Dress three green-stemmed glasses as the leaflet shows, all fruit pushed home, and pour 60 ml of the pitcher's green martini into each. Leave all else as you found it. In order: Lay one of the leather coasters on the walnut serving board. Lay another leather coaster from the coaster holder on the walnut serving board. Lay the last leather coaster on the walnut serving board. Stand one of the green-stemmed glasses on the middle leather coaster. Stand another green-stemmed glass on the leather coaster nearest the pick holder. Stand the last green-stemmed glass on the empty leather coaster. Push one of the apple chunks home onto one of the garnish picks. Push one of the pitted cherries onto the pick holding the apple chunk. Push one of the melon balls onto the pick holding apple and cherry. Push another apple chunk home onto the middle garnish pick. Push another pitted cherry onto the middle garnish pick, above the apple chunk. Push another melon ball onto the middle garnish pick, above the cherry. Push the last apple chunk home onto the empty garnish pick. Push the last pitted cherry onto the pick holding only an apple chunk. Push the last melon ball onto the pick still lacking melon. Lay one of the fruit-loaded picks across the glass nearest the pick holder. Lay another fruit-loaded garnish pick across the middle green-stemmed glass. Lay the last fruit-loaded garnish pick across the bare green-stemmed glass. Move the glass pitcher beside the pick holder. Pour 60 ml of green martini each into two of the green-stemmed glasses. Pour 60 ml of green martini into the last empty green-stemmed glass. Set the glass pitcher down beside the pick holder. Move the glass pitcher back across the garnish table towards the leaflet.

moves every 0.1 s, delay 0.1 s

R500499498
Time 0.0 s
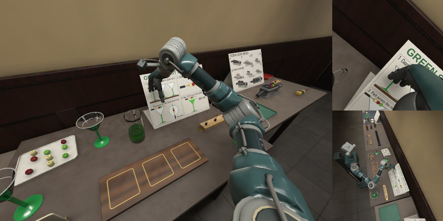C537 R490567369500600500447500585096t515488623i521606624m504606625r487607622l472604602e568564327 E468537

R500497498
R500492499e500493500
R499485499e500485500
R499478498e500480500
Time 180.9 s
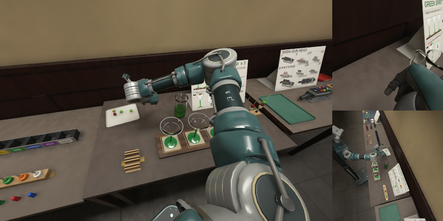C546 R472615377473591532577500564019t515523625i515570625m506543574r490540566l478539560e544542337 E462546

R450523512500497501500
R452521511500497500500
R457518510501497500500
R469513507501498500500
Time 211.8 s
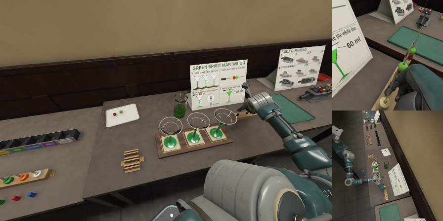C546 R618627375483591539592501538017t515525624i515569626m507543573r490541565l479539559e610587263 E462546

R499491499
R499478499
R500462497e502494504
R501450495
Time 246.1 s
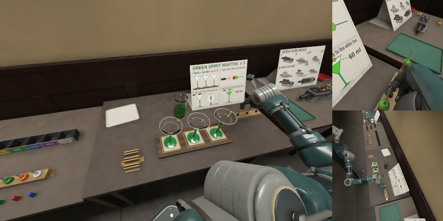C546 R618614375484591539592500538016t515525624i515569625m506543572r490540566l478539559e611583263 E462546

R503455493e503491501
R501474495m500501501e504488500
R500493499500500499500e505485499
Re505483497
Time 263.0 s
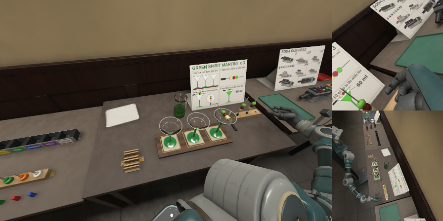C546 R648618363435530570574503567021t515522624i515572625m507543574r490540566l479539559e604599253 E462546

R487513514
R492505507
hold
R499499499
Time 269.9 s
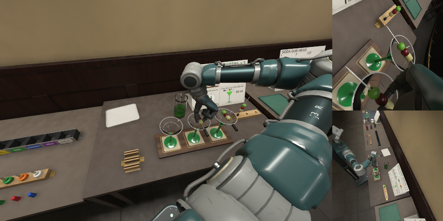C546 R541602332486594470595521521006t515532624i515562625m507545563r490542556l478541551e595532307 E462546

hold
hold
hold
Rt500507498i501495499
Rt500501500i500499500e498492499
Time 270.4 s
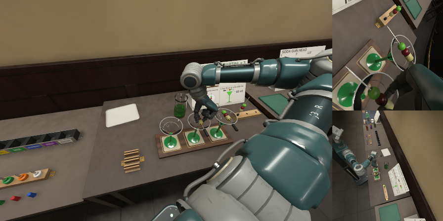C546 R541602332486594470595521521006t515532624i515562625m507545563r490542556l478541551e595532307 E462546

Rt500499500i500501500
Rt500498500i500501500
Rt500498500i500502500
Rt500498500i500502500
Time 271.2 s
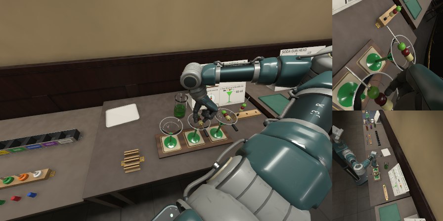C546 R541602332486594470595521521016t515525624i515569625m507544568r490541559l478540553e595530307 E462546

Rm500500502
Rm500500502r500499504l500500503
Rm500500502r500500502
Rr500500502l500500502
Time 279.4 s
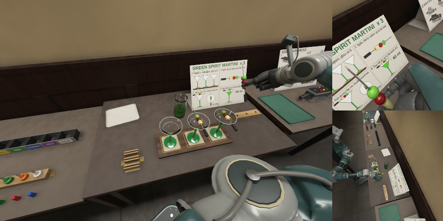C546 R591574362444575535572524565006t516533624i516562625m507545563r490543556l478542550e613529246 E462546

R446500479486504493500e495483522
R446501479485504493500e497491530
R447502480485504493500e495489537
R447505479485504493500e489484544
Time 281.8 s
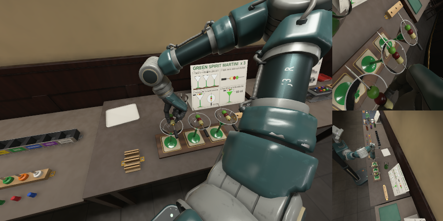C546 R509595325486594470595521521006t516533624i516562625m507545563r490543555l478542550e560503316 E462546

R500514499
R500511498
R500508498
hold
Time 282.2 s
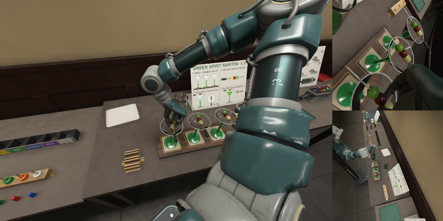C546 R509601325486594470595521521006t516533624i516562625m507545563r490543555l478542550e558505319 E462546

R500501499
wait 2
Rt500509498i501492498
Rt500503499i500497499
Rt500499500i500501500
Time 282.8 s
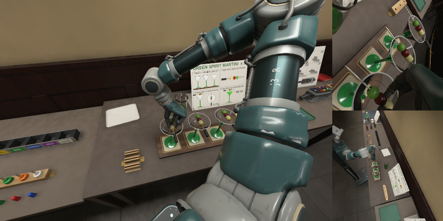C546 R509603325486594470595521521007t516532624i515562625m507545563r490543555l478542550e558506319 E462546

Rt500499500i500501500
Rt500498500i500502500
Rt500498500i500502500
Rt500494500i500505500m500500501r500499501l500500501
Rt500494500i500505500m500498504r500498504l501498503
Rt500495500i500504500m500499506r500497505l500499504
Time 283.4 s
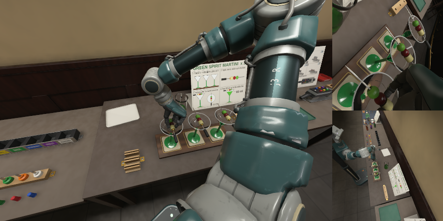C546 R509603325486594470595521521012t516529624i515566625m507545563r490543556l478542551e558506319 E462546

Rm500500506r500499506l501497504
Rm499500506l500499505
Rm499500505r500500502
Rm500500502r500500502l500501503
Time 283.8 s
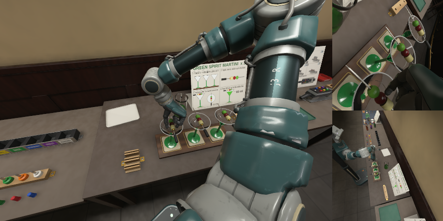C546 R509603325486594470595521521018t515524624i515570625m507544570r490541562l479539556e558506319 E462546

Rm500500502r500500502l501500502
Rr500500502
R499498498r500500502
R499488498m500500501
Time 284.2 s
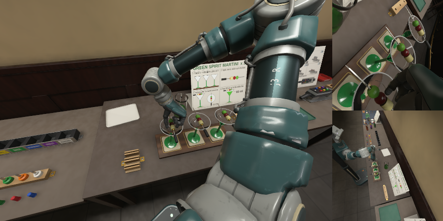C546 R509603325486594470595521521018t515524624i515570625m506543573r490540565l479539559e558506319 E462546

R500476499
R500464498
R500458498e514491486
R500459498
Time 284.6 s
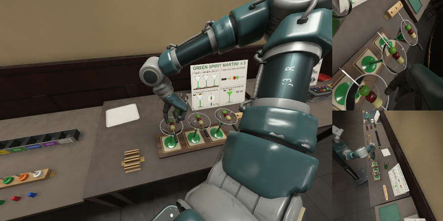C546 R509592325486594470595521521018t515524624i515570625m506543574r490540566l479539559e561503316 E462546

R500465499
R500478499
hold
hold
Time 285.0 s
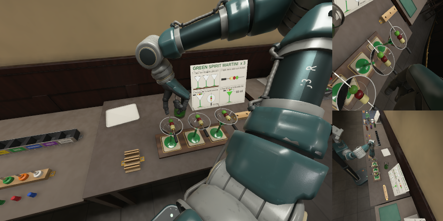C546 R509580325486594470595521521018t515524624i515570625m506543574r490540566l479539559e564499311 E462546

hold
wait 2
Rt499496501i500505501m500500503
Rt499486502i502515502m499503519
Rt500474501i505527501m498524542
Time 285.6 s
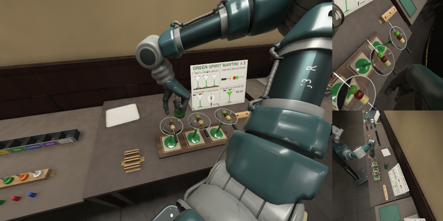C546 R509580325486594470595521521019t515523625i515571626m506543575r490540566l479539559e564499311 E462546

Rt500471498i507528498m498547546
Rt500478497i506520497m501558530
Rt500488497m502534509
Rm502520500
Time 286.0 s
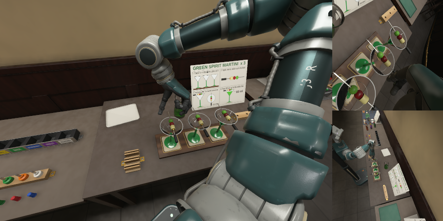C546 R509580325486594470595521521086t515493624i522602626m504586626r490540566l479539559e564499311 E462546

hold
hold
hold
hold
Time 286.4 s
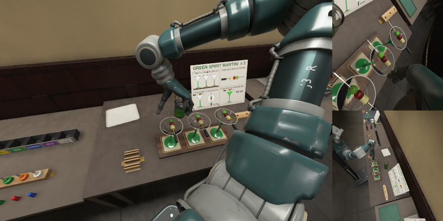C546 R509580325486594470595521521096t515488623i523606624m506606626r490540566l479539559e564499311 E462546

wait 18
B498500500
B490500500
B477501499
B463502499
B451502498
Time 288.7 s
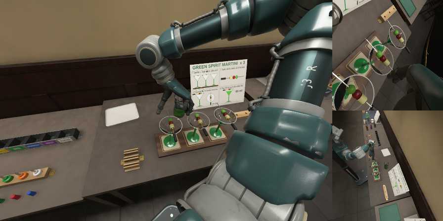C546 R509580325486594470595521521096t515488623i523606624m506606626r490540566l479539559e566499309 E462546

B443502499
B439502499
B440503499
B444502499
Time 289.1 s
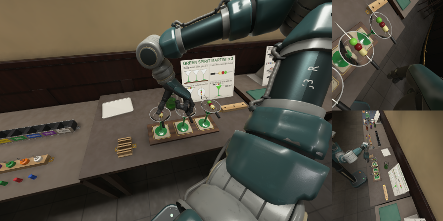C546 R509580325486594470595521521096t515488623i523606624m506606626r490540566l479539559e565499311 E462546

B452502499
B463501499
B477501499
hold
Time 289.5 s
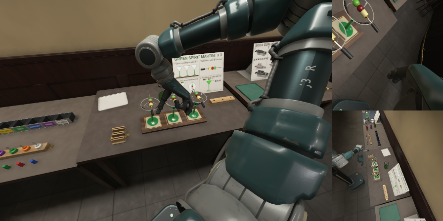C546 R509580326486594470595521521096t515488623i523606624m506606626r490540566l479539559e563499312 E462546

hold
hold
hold
hold
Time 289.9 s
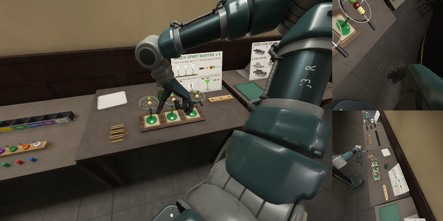C546 R509580325486594470595521521096t515488623i523606624m506606626r490540566l479539559e564499311 E462546

hold
hold
hold
hold
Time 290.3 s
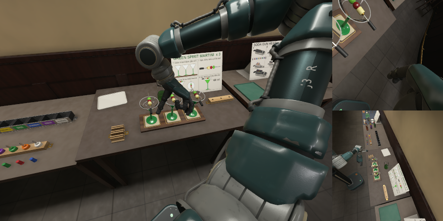C546 R509580325486594470595521521096t515488623i523606624m506606626r490540566l479539559e564499311 E462546

hold
hold
hold
R507495510502500507500
R514490524505501515500
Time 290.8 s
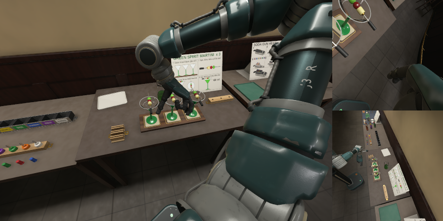C546 R509580325485594470595522521096t515488623i523606624m506606626r490540566l479539559e564499311 E462546

R518486535508502523500
R516486540510502528500
R507490540512502530500
R500494537513502529500e541578499
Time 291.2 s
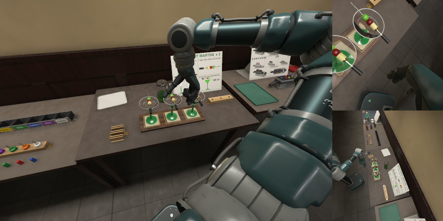C546 R514575341453586481583550523096t515488623i523606624m506606626r490540566l479539559e586514307 E462546

R495495532514501524500e525578504
R494495530513500519500e509584512
R494495529513498515500e495587516
R494496540516496513500e492563511
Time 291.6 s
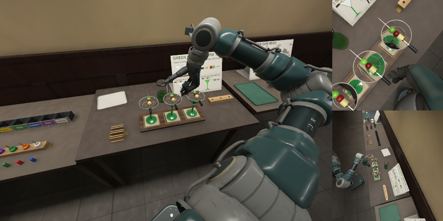C546 R511572355427568495563570534096t515488623i523606624m506606626r490540566l479539559e597545308 E462546

R492495553521493510500e492532507
R493497551520493503500e490514509
R493500539516495498500e482519515
R492503531512497495500
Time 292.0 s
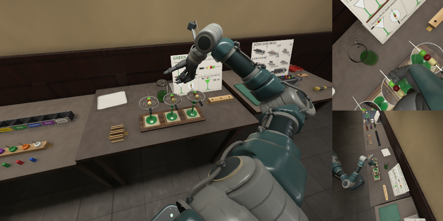C546 R509571375421561503552564556096t515488623i523606624m506606626r490540566l479539559e593561312 E462546

R492505528511498494500
R493507530512499490500
R495513535514503483500
R490519539514506477500
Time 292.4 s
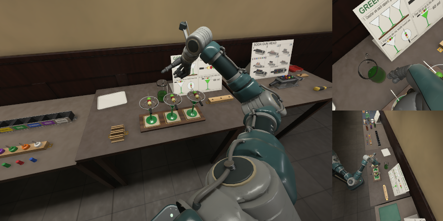C546 R506574388428568511556548567096t515488623i523606624m506606626r490540566l479539559e584569319 E462546

R479524537510506472500
R470526536503504468500
R470528541497503467500
R479526543494501470500
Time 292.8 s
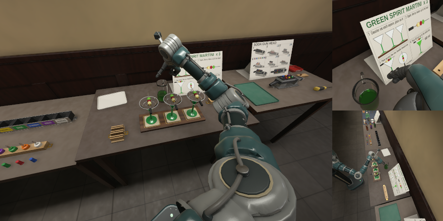C546 R498585405461589522572515567096t515488623i523606624m506606626r490540566l479539559e563575330 E462546

R494521539492499477500
R504513528494498485500
R506506513497499493500
hold
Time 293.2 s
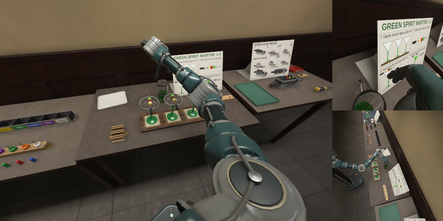C546 R497593419488598512573501568096t515488623i523606624m506606626r490540566l479539559e540570336 E462546

hold
R501500498
hold
hold
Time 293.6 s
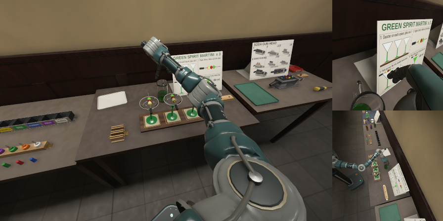C546 R497593419488598513573500568096t515488623i523606624m506606626r490540566l479539559e539570336 E462546

R501499498
R501499498
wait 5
R499508499
R498517500
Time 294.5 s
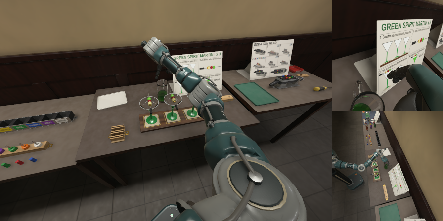C546 R497593419488598513573500568096t515488623i523606624m506606626r490540566l479539559e539570336 E462546

R496523501
R496523502
R496522501
R497519500
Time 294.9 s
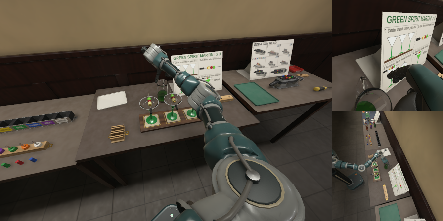C546 R496601420488599512573500568096t515488623i523606624m506606626r490540566l479539559e538573336 E462546

R498517500
R498515500e498503499
R499509500
R500503499
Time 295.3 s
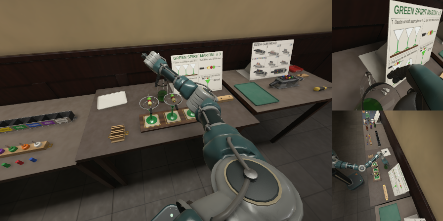C546 R495609421488598513573500568096t515488623i523606624m506606626r490540566l479539559e537576335 E462546

hold
Rt500508501i500493501m500498499
Rt500510501i500491501m500495499
Ri500492501
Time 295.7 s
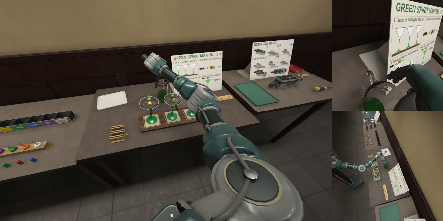C546 R495610421488598513573500568096t515492624i523601625m506605625r490540566l479539559e537576335 E462546

Rt500507500i501494500m500494500
Rt500507500i500494500m500494500
Rt500507500i500495500m500494500
Rt500502500i500495500m500494500
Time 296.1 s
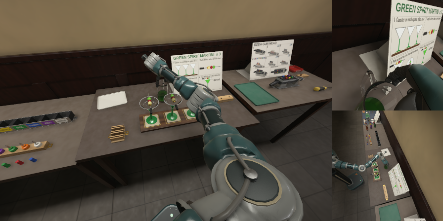C546 R495610421488598513573500568079t515501624i524592625m506597625r490540566l479539559e537576335 E462546

Ri500494500m500494500
Rm500494500
Ri500500501m500495500
Ri500501500m500495500
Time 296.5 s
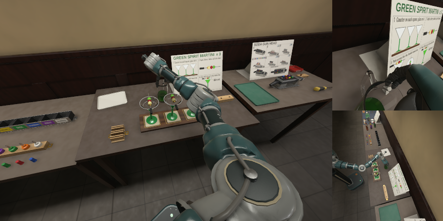C546 R495610421488598513573500568073t515501624i524588625m506590625r490540566l479539559e537576335 E462546

Rm500495501
Rt500509501i500498500m500497500
Rt501522500i499492500m500492499r500500498l500501498
Rt501533498i499486500m500487498r500500497l500500497
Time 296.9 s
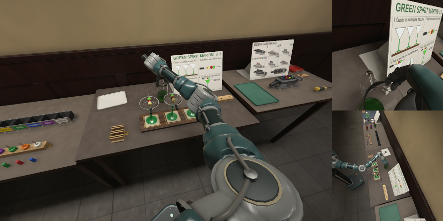C546 R495610421488598513573500568072t515502624i524589625m506588625r490540566l479539559e537576335 E462546

Rt502535496i499484499m500484497
Ri499483499m500482497r500500497l501500497
Rr500500497
Rl501501498
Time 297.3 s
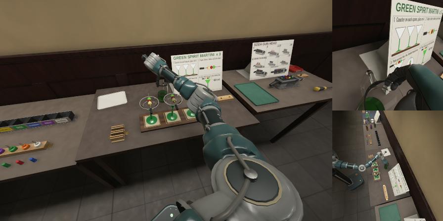C546 R495610421488598513573500568068t515505624i524588625m506588625r490540562l479539556e537576335 E462546

Rr500500497l500500498
hold
Rr500501497l500500498
hold
R500498499
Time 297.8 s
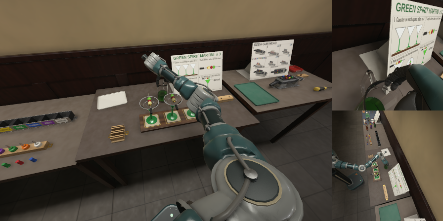C546 R495610421488598513573500568068t515505624i524588625m506588625r490541558l479540553e537576335 E462546

Rr499501499l500501499
hold
hold
R500488498r500501499l500501499
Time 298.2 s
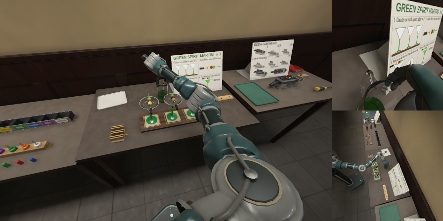C546 R495610421488598512573500568068t515505624i524588625m506588625r490542557l479541552e537576335 E462546

R500476498
R500460498501498500500
R501448496501496500500
R503441496501494500500
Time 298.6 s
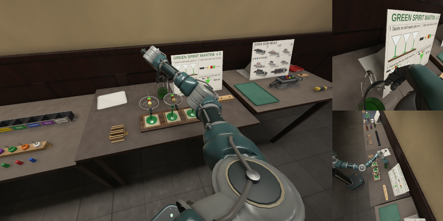C546 R495600421488599512572500569068t515505624i524588625m506588625r490543556l478541551e537573335 E462546

R504439497500493500500
R504440497500493500500e499470504
R505441496500493500500
R510447494500493500500
